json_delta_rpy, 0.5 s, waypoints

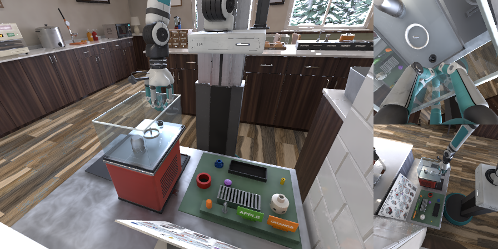R 444 -123 279, 12 0 -99, -99 0 -12, 3, tips 0 -7 139, 9 -5 142, 5 9 143, -6 9 143, -10 -5 142. Base. Camera 976 197 576, -79 -32 -53, -35 93 -4

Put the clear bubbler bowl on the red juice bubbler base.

{"arm": {"position": {"x": 0.1, "y": 0.8, "z": -9.3}, "rotation": {"roll": 0.0, "pitch": -1.0, "yaw": 0.0}, "grip": 0.15, "thumb": {"thumb_x": 0.0, "thumb_y": 17.4, "thumb_z": -15.0}, "index": {"index_x": -33.0, "index_y": 12.0, "index_z": -32.2}, "middle": {"middle_x": -19.7, "middle_y": -29.0, "middle_z": -33.0}, "ring": {"ring_x": 19.8, "ring_y": -28.9, "ring_z": -33.0}, "little": {"little_x": 30.9, "little_y": 12.0, "little_z": -30.2}}, "base": {"forward": 0.0, "left": -0.2, "turn_left": 0.0}}
